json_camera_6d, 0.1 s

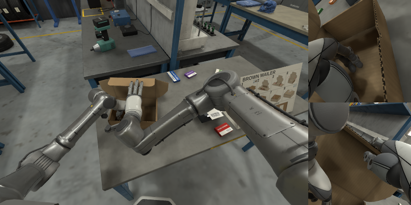R -97 13 676, 1 10 99, 2 -99 10, 41, tips 30 104 101, 29 156 103, 4 167 109, -20 157 104. L -156 91 819, 0 65 76, -94 26 -22, 73, tips 11 -6 134, 25 -95 135, 6 -95 135, -11 -43 71. Base. Head 3 49. Camera 697, 0 -65 -76
{"right": {"position": [-0.097, 0.013, 0.676], "rotation": [-1.000, -0.020, 0.016, 0.021, -0.995, 0.099], "gripper": 0.041, "thumb": [0.030, 0.104, 0.101], "index": [0.029, 0.156, 0.103], "middle": [0.004, 0.167, 0.109], "ring": [-0.020, 0.157, 0.104]}, "left": {"position": [-0.156, 0.091, 0.819], "rotation": [0.343, 0.715, -0.610, -0.939, 0.264, -0.219], "gripper": 0.073, "thumb": [0.011, -0.006, 0.134], "index": [0.025, -0.095, 0.135], "middle": [0.006, -0.095, 0.135], "ring": [-0.011, -0.043, 0.071]}, "base": [0.000, 0.000, 0.000], "head": [0.059, 0.858]}

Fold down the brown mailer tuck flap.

{"right": {"position": [-0.096, 0.013, 0.679], "rotation": [-1.000, -0.019, 0.017, 0.021, -0.992, 0.122], "gripper": 0.039, "thumb": [0.031, 0.104, 0.101], "index": [0.028, 0.152, 0.107], "middle": [0.004, 0.166, 0.110], "ring": [-0.020, 0.155, 0.106]}, "left": {"position": [-0.157, 0.100, 0.828], "rotation": [0.343, 0.709, -0.617, -0.939, 0.276, -0.205], "gripper": 0.073, "thumb": [0.011, -0.006, 0.134], "index": [0.025, -0.095, 0.135], "middle": [0.006, -0.095, 0.135], "ring": [-0.011, -0.043, 0.071]}, "base": [0.000, 0.000, 0.000], "head": [0.058, 0.858]}
